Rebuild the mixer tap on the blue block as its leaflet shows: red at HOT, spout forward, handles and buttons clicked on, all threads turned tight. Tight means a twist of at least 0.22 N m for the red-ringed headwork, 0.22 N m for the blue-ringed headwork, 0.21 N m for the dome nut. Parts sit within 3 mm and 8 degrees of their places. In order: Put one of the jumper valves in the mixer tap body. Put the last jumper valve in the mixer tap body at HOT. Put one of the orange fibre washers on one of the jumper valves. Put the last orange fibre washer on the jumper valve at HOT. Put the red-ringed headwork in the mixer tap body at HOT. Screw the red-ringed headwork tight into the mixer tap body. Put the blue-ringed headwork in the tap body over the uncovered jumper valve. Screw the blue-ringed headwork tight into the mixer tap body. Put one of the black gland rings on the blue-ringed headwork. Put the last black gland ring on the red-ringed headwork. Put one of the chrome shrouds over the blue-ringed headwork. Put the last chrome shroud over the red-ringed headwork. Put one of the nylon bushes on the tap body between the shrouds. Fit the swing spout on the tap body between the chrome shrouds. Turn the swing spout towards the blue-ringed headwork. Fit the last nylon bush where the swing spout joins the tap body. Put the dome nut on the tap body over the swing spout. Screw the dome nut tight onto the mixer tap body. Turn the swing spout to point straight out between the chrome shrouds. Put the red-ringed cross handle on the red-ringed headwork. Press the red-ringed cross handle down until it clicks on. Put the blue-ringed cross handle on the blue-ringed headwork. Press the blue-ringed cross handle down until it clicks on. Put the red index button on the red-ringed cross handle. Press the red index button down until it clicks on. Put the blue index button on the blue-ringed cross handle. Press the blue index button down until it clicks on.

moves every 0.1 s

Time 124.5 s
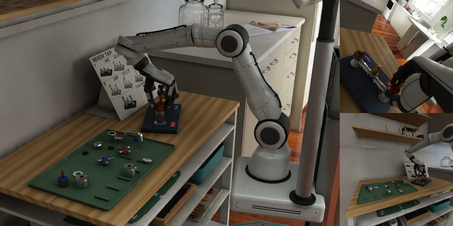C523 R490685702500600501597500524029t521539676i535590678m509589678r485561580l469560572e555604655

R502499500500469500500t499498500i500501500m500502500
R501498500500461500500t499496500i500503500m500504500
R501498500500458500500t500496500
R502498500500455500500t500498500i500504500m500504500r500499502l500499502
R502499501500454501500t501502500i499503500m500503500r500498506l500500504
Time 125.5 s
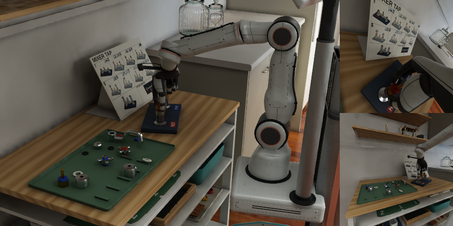C523 R490685703501600499473501596037t521537676i534595678m509596678r486557591l470556582e597594640

R501498500501466502500r500500503
R500499500500470502500l501500502
R500499500500473501500
R501499500500476501500
R501499501500478502500
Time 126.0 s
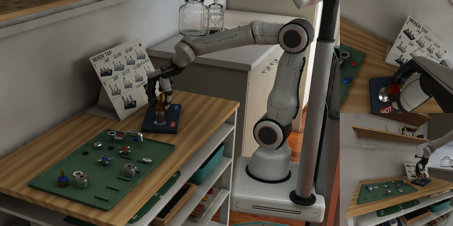C523 R490685702501600500426501567037t521537676i534595678m509596678r486557594l470556585e605594635

R501499501499479502500
R500499501499480501500
R500500501500480501500
R500500501500479501500
R501500500499477500500
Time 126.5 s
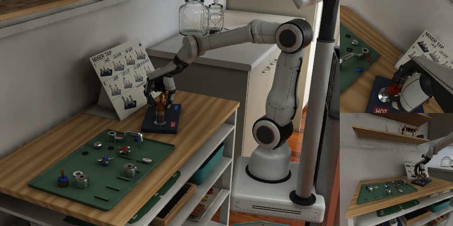C523 R490685703500600501406500534037t521537676i534595678m509596678r486557594l470556585e602594635

R500500500499475500500
R499499500499474501500
R500499500499472501500
R500500500499468500500
R500501500499464500500
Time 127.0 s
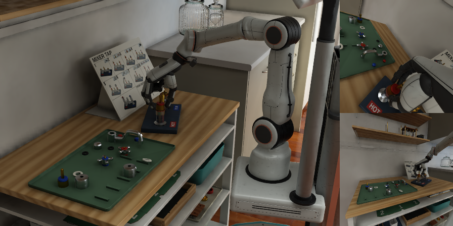C523 R489685703500600501402501482037t521537676i534595678m509596678r486557594l470556585e592594643

R500500500499461500500
R500500500498457499500
R500500500498456499500
R500501500498456499500
R501501499499457499500
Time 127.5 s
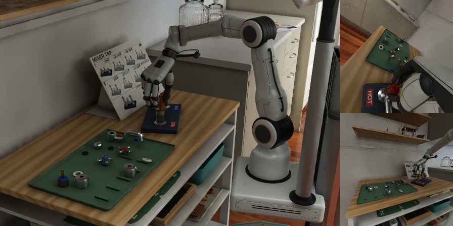C523 R489685703499600501444501417037t521537676i534595678m509596678r486557594l470556585e576598661

R501501499499461498500
R500500499499470498500
R500500499499484498500
hold
hold
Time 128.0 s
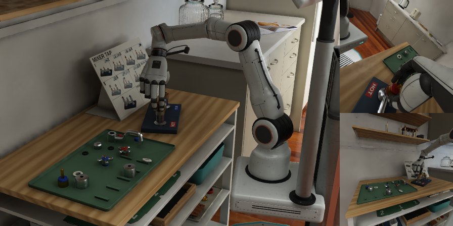C523 R489685702500600501485501401037t521537676i534595678m509596678r486557594l470556585e565603668

hold
hold
Rt500504500i500495500m500495500
hold
Rt500499500i500494500m500495500
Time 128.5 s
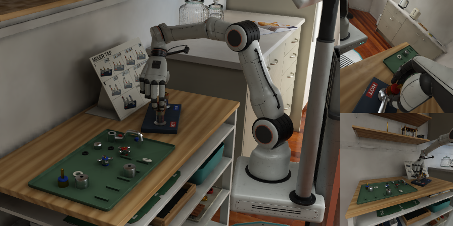C523 R490685702501600501485501401031t521538677i534591678m509591678r486557594l470556585e565603668

R501499500500501500500i500494500m500495500
R501500500500503500500t501499500i500494500m500495500
R501500500500507500500i499499500m500495500
R501499500500518500500t501503500i499497499m500499499
R501499501501530501500t501510498i499495498m500497498r500500497l500500498
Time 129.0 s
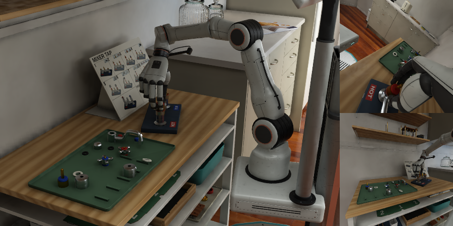C523 R489685702502600500466501406029t521537677i534588678m509588678r486557594l470556585e568602667

R501499501501538501500t501515496i499491497m500494497r500500496l501500496
R501499501501542501500t501516496i498490497m499492497r500500496
R501499501501544501500t502516496r500500496l501501496
R501499501502544502500r500500496l501501496
R502499501502542502500r500501496
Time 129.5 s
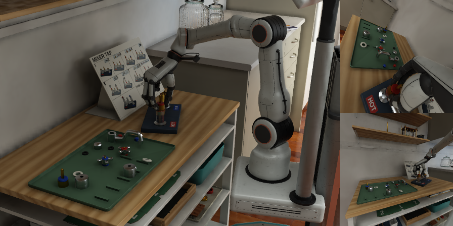C523 R489685702502600499409501458026t521539676i534587678m508587678r486557587l470557578e584595652

R502499501502539501500r500501496l500501497
R502499501502536501500r500501496l500501497
R502499501502532501500
R502499501502529500500r500501496l500501497
R502499500502527500500
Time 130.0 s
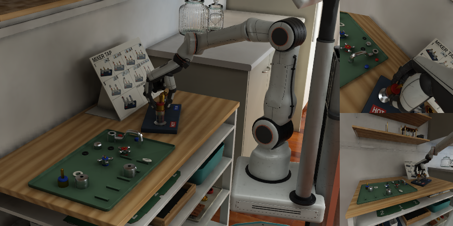C523 R489685703501600499402501520026t521539676i534587678m508587678r486558582l470558574e598594638

R502499500502524500500
R502499500501522500500t501515497m500492497r499502499l500501499
R502499500501521500500
R502499500501521499500
R502499500501521499500r500502499
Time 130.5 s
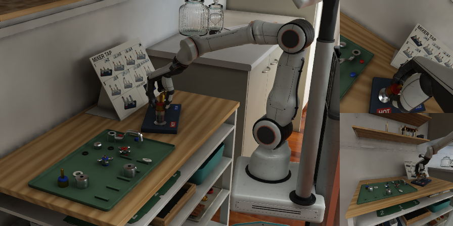C523 R489685703499600499418500557026t521540676i534587678m509587678r486560580l469559573e604594635

R502499500501521499500
R502500500501522499500
R502500500501524499500
R502499500501527499500
R502499500501532499500
